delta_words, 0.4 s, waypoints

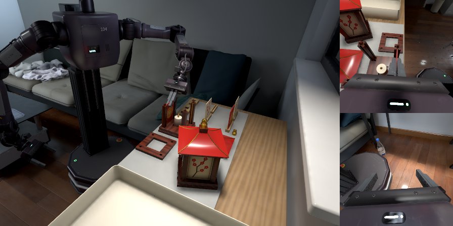R -639 815 858, 82 57 0, 0 0 -100, 110. L 21 439 853, -34 67 -66, -89 1 46, 2. Base. Camera 1338, 3 50 87, 100 -5 0

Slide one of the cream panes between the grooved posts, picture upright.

R right 0 L right 2 up 2 away 3 tipaway 0 open 14 B500500500
